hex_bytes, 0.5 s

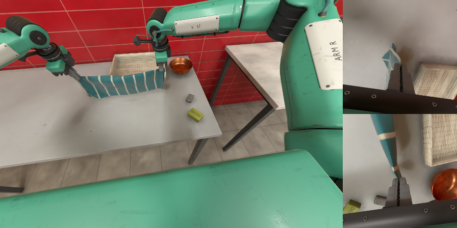R -52 357 539, -4 97 24, -16 -25 96, 2. L -450 357 471, -4 97 25, -16 -26 95, 2. Base. Head -9 54. Camera 549, 0 82 58, 100 0 0

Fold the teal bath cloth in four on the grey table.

800800800800800800FFF8218047FA800800800FA3800800800800800
